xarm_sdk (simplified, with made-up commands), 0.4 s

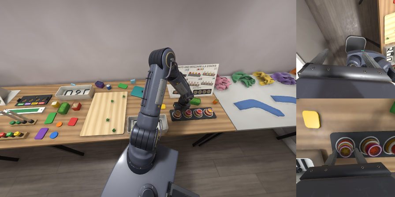R -98 -540 818, 0 1 -100, -89 -46 -1, 55. L 334 270 1249, 0 0 -100, 0 -100 0, 110. Base. Head -70 52. Camera -4 -72 1523, 21 -58 -79, -94 -34 0
right.set_servo_cartesian([-97.8, -540.0, 817.9, -179.6, 0.3, -62.6])
right.set_gripper_position(426)
left.set_servo_cartesian([334.0, 270.0, 1249.0, -180.0, 0.1, 0.0])
left.set_gripper_position(850)
base.move(0.0, 0.0, 0.0)
head.move(-70.1, 52.0)

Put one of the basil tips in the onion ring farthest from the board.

right.set_servo_cartesian([-94.1, -540.5, 831.7, -179.7, 0.1, -62.6])
left.set_servo_cartesian([333.8, 269.7, 1249.1, -180.0, 0.1, 0.0])
base.move(0.0, 0.1, 0.0)
head.move(-70.0, 51.9)
